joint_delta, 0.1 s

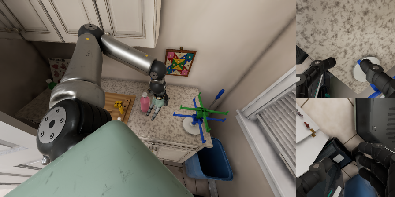R joints 12 29 -123 48 4 -17 27, 61 -327 559, -1 0 -100, 0 100 0, 40, tips 0 -30 145, 23 28 146, 0 28 146, -23 28 146. L joints 116 58 -125 133 -67 -13 -25, 452 268 1142, 27 0 -96, 96 -10 27, 37, tips 0 32 145, 23 -102 130, 0 -23 146, -23 -101 130. Torso joints 940. Base. Head 45 48. Camera 110 56 1665, 47 47 -74, 70 -71 0

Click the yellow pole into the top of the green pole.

R495492501484500508502501t500500500i500500500m500500500r500500500 L450602504521492438512499t500498500i500499500m500499500r500499498 T503 B500500500 E500500
